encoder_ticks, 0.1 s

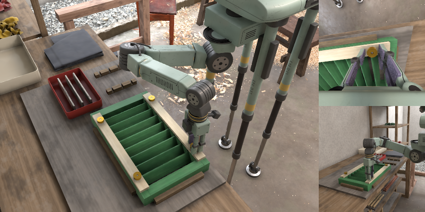R joints 24 99 -75 124 -74 98 -68, 524 242 102, 1 0 -100, 18 98 0, 35. Torso joints 587. Base. Camera 1007 747 981, -39 -59 -71, -83 56 0
2320,3172,1199,3456,1200,3161,1278,35,587,0,0,2048

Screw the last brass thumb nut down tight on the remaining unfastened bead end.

2324,3176,1195,3458,1202,3152,935,35,587,0,0,2048
